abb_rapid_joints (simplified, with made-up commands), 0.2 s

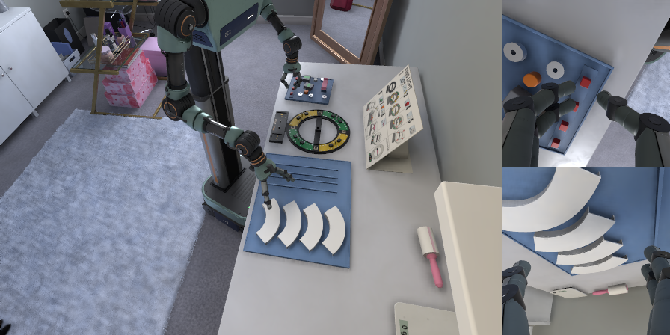R joints -13 10 101 9 -54 -88, 470 -290 137, 55 0 -83, 0 100 0, 126, tips 0 -75 146, 12 74 147, -12 74 147. L joints -52 36 111 26 -56 55, 128 376 72, 0 0 -100, -76 -65 0, 24, tips 0 21 145, 12 -20 147, -12 -20 147. Torso joints 880. Base. Camera 845 -866 1121, -42 48 -77, 81 58 -8
T_ROB_R: MoveAbsJ [-13.3,10.4,101.0,8.7,-54.0,-87.6], v10, fine, tool0;
T_ROB_R: g_MoveTo 126.1;
T_ROB_R: Set_thumb [0.0,-74.9,145.6];
T_ROB_R: Set_index [11.5,73.7,146.7];
T_ROB_R: Set_middle [-11.5,73.7,146.7];
T_ROB_L: MoveAbsJ [-51.7,35.7,110.6,25.9,-56.0,54.5], v10, fine, tool0;
T_ROB_L: g_MoveTo 24.1;
T_ROB_L: Set_thumb [0.0,21.0,145.4];
T_ROB_L: Set_index [11.5,-20.4,146.9];
T_ROB_L: Set_middle [-11.5,-20.0,146.5];
Set_torso [880.0];
Set_base [0.0,0.0,0.0];

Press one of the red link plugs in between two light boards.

T_ROB_R: Set_index [11.5,73.6,146.8];
T_ROB_R: Set_middle [-11.5,73.6,146.8];
T_ROB_L: MoveAbsJ [-52.2,36.2,110.7,26.1,-55.5,56.1], v20, fine, tool0;
T_ROB_L: Set_thumb [0.0,21.3,145.2];
T_ROB_L: Set_index [11.5,-20.6,146.8];
T_ROB_L: Set_middle [-11.5,-19.6,146.2];
